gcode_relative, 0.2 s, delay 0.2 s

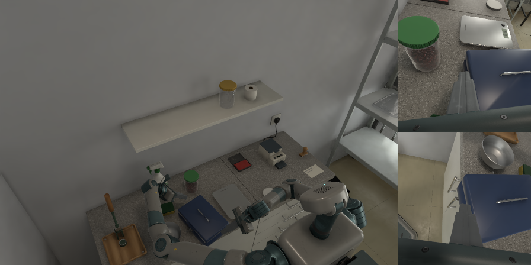R 418 151 106, 29 56 -77, 96 -15 25, 0. L 710 232 113, -9 -72 -69, -96 -13 25, 0. Camera -222 669 1500, 66 -37 -66, -49 -87 1

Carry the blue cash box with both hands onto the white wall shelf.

T1 G91 G1 X2.6 Y0.3 Z-18.6 A0.3 B1.2 C-1.7 S0.0
T2 G91 G1 X-3.0 Y-0.3 Z-18.4 A-0.3 B-0.1 C-1.8 S0.0
